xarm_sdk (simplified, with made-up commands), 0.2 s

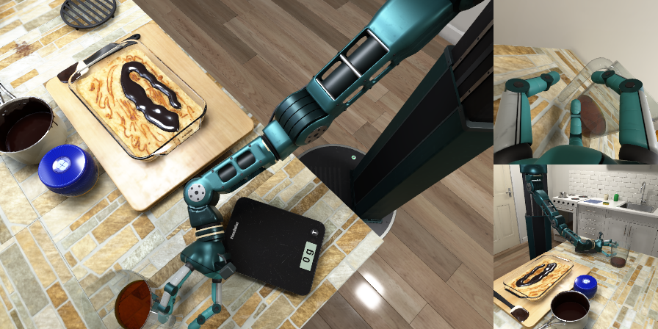R 522 526 73, 39 92 -8, 91 -37 18, 58, tips 0 -38 152, 32 19 152, -32 19 152. Camera 380 499 751, 4 -41 -91, -100 -7 -1
arm.set_servo_cartesian([522.4, 526.0, 73.4, 114.4, -78.4, 133.0])
arm.set_gripper_position(335)
arm.move_thumb(0.0, -37.7, 152.3)
arm.move_index(32.3, 18.6, 152.3)
arm.move_middle(-32.4, 18.7, 152.3)

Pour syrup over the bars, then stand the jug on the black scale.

arm.set_servo_cartesian([522.9, 526.0, 73.9, 114.2, -78.4, 133.2])
arm.set_gripper_position(337)
arm.move_thumb(0.0, -38.0, 152.3)
arm.move_index(32.5, 19.1, 152.4)
arm.move_middle(-32.5, 19.1, 152.4)
